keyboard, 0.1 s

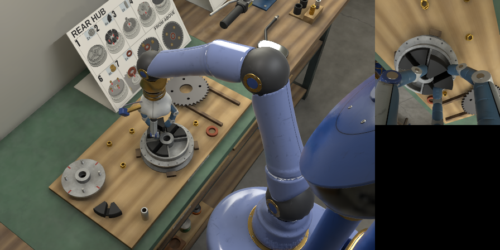R -81 1049 770, 1 100 0, 10 0 99, 40, tips 0 -28 146, 24 14 146, -25 14 146. Camera 1157, 0 80 60, 100 0 0

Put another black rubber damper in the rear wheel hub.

> a2 f3 e1 x15
